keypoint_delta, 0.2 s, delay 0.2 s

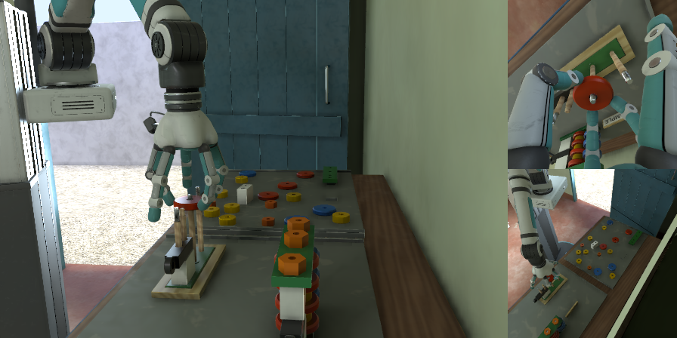R -115 218 769, 0 100 0, 99 0 -15, 52, tips 0 -33 146, 96 -32 142, 20 28 146, -20 28 146, -89 -29 145. Base. Camera 358, -1 22 98, 100 3 0

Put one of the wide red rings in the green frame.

R500559500515499498487499502t500507497i500500500m495494497r504495498l500500500 B500500500
